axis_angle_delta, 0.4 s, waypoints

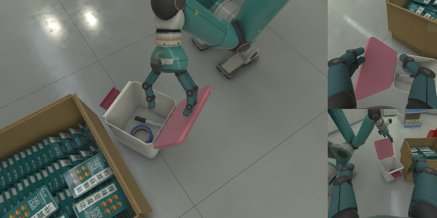R 518 -171 504, -10 95 -31, 99 11 -1, 126, tips 0 -75 146, 12 74 147, -12 74 147. L 529 279 398, 34 55 -76, 60 -75 -28, 80, tips 0 49 146, 12 -48 147, -12 -48 147. Camera 684 500 912, -24 -38 -89, -84 55 -1

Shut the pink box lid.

right position: 0.0 0.0 0.0
left position: -5.0 2.6 -3.7; rotation: 1.00 0.05 -0.01 5.5; gripper: 7.5; thumb: 0.0 -0.4 0.0; index: 0.0 0.4 0.0; middle: 0.0 0.4 0.0
